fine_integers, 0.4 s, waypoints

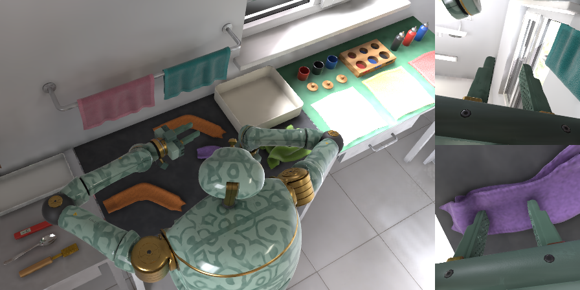R 372 -267 16, 1 0 -100, 99 12 1, 50. L 454 -72 283, 14 -99 -5, 99 14 -1, 32. Base. Camera -289 329 1451, 46 -32 -83, -49 -87 6
37153,-26731,1640,20836,23416,39,4964,45371,-7235,28298,11342,13176,-10871,3214,0,0,0

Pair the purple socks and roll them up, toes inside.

37519,-26679,1368,20842,23424,28,3689,45417,-7244,28274,11356,13164,-10873,3214,-2,12,3
